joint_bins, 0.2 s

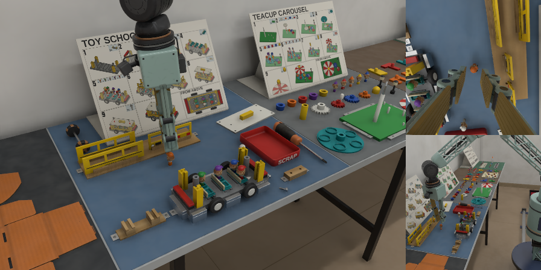R joints 54 47 80 -2 59 -36, 538 -712 84, -8 6 -99, -30 -95 -4, 33. Torso joints 22. Base. Camera 860 -19 579, -44 -72 -54, -86 51 2

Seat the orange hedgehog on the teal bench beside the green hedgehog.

128 134 116 127 143 66 48 128 128 128 128
